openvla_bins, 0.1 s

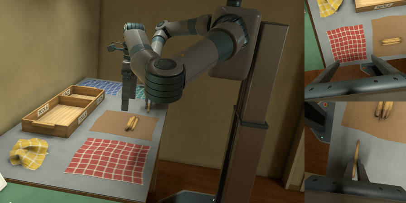R -21 31 1668, -10 94 34, -99 -11 1, 14. L -91 0 1092, -10 94 34, 13 -32 94, 128. Base. Camera 604, 10 -94 -34

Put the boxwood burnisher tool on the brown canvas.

129 117 124 128 128 128 0 128 128 128 128 128 128 255 128 128 128
